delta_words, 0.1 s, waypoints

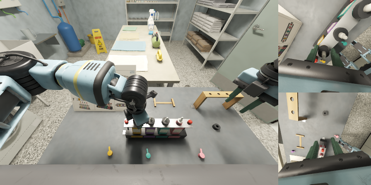R 363 286 198, 0 100 0, 42 0 -91, 42. L -9 405 185, 1 100 0, 44 0 -90, 42. Base. Head 0 48. Camera 1335, 0 74 67, 100 0 0

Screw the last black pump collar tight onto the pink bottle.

R right 8 down 19 away 2 L left 1 up 23 ccw 1 B500500500 E497497
